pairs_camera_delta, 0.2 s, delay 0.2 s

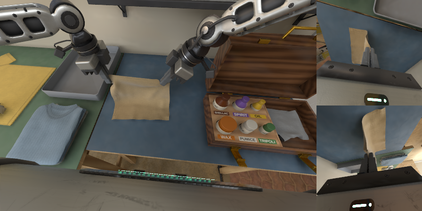R 20 -88 445, -53 41 75, -10 84 -53, 2. L -189 -100 466, 14 55 83, 9 -84 54, 2. Base. Head 5 58. Camera 486, 0 -53 -85

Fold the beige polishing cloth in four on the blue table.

R: position x=+3 y=-4 z=+35 rotation rx=+0.0 ry=+0.3 rz=+0.0 grip=-2 | L: position x=+1 y=-4 z=+34 rotation rx=+0.2 ry=+0.0 rz=-0.1 grip=-2 | base forward=+0 left=+0 turn_left=+0.0
